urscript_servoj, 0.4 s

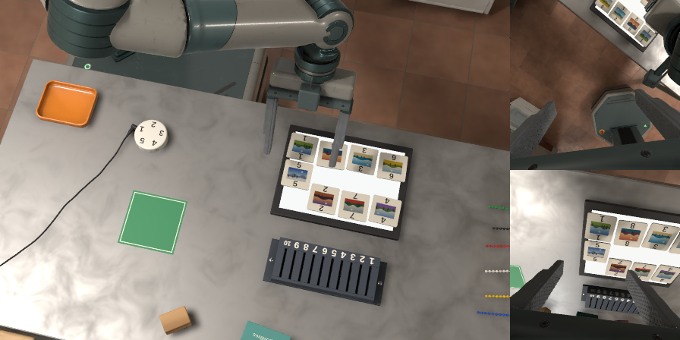R joints 99 6 -113 85 -101 82 -55, 693 -36 85, 30 -30 -91, 71 71 0, 101. L joints 93 36 -71 108 -81 109 -106, 559 173 273, 0 0 -100, 0 -100 0, 128. Torso joints 731. Camera 1091 -371 1248, -33 20 -92, 54 84 -1
servoj([1.7244, 0.1085, -1.9809, 1.4832, -1.7551, 1.4359, -0.9543]) # right
rq_move(54) # right
servoj([1.6257, 0.6268, -1.2306, 1.8799, -1.4108, 1.9096, -1.8540]) # left
rq_move(0) # left
set_torso([0.731])

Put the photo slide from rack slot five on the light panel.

servoj([1.7921, 0.1208, -1.9386, 1.4951, -1.6964, 1.4883, -0.9883]) # right
rq_move(0) # right
servoj([1.6256, 0.6263, -1.2309, 1.8782, -1.4113, 1.9096, -1.8553]) # left
